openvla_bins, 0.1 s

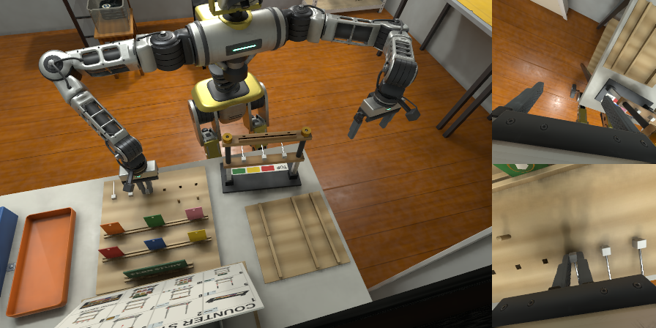R -343 88 976, -1 63 77, -98 16 -15, 13. L 376 -108 868, -3 56 82, -92 31 -24, 110. Base. Camera 898, 3 -56 -83

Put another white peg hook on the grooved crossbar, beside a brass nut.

128 126 126 128 128 128 1 128 128 128 128 128 128 255 128 128 128
